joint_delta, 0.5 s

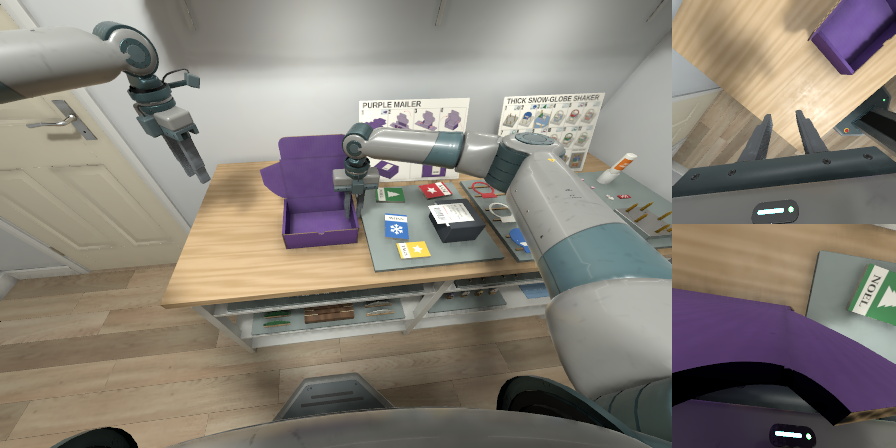R joints 84 26 -93 90 85 -85 63, 647 -114 845, -1 0 -100, 1 -100 0, 26. L joints 112 44 -107 91 106 -88 6, 645 304 1036, 0 0 -100, -62 -79 0, 44. Torso joints 668. Base. Head -6 49. Camera 134 -7 1390, 65 -6 -76, -10 -100 0

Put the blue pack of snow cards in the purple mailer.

R554510528519544449506508 L501500500499501499500500 T498 B500500500 E501500
